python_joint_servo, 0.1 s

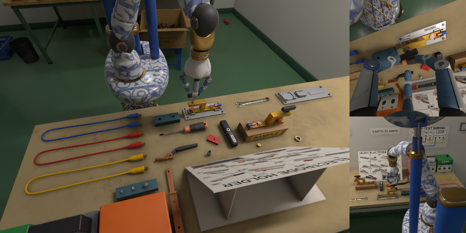R joints -88 19 -59 110 18 62 -21, 372 246 147, 0 -1 -100, 74 67 0, 38, tips 0 -27 147, 23 13 146, -23 14 146. Torso joints 450. Base. Camera 812 68 583, -61 14 -78, 22 98 1
arm.servo_j([-1.541, 0.337, -1.037, 1.913, 0.323, 1.077, -0.361])
arm.gripper.move(0.038)
arm.move_thumb(0.000, -0.027, 0.147)
arm.move_index(0.023, 0.013, 0.146)
arm.move_middle(-0.023, 0.014, 0.146)
torso.move(0.450)
base.move(0.000, 0.000, 0.000)

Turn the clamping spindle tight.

arm.servo_j([-1.452, 0.312, -0.913, 1.896, 0.275, 1.067, -0.836])
arm.move_thumb(0.000, -0.026, 0.147)
arm.move_index(0.023, 0.014, 0.146)
arm.move_middle(-0.024, 0.014, 0.146)
